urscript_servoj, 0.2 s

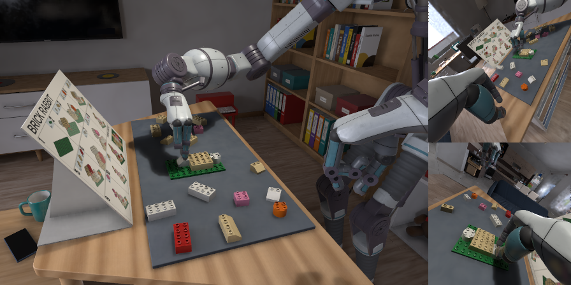R joints 56 29 -38 87 78 -69 -53, 707 -59 57, 2 17 -99, 16 97 17, 0, tips 20 49 152, 24 73 156, 8 54 93. L joints 51 90 -52 130 65 -37 16, 508 353 179, 0 0 -100, -85 53 0, 3, tips 21 -41 153, 24 -75 155, 8 -54 93. Torso joints 486. Camera 864 662 471, -29 -84 -47, -95 32 1
servoj([0.9816, 0.5036, -0.6698, 1.5245, 1.3686, -1.2046, -0.9169]) # right
rq_move(255) # right
set_thumb([0.020, 0.049, 0.152]) # right
set_index([0.024, 0.073, 0.156]) # right
set_middle([0.008, 0.054, 0.093]) # right
servoj([0.8944, 1.5720, -0.9003, 2.2692, 1.1404, -0.6414, 0.2823]) # left
rq_move(248) # left
set_thumb([0.021, -0.041, 0.153]) # left
set_index([0.024, -0.075, 0.155]) # left
set_middle([0.008, -0.054, 0.093]) # left
set_torso([0.486])

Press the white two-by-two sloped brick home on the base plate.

servoj([0.9800, 0.4943, -0.6707, 1.5034, 1.3730, -1.1979, -0.9339]) # right
set_thumb([0.021, 0.043, 0.153]) # right
set_index([0.024, 0.072, 0.155]) # right
servoj([0.8972, 1.5681, -0.8974, 2.2642, 1.1477, -0.6459, 0.2753]) # left
rq_move(247) # left
set_thumb([0.022, -0.041, 0.154]) # left
set_index([0.023, -0.076, 0.155]) # left
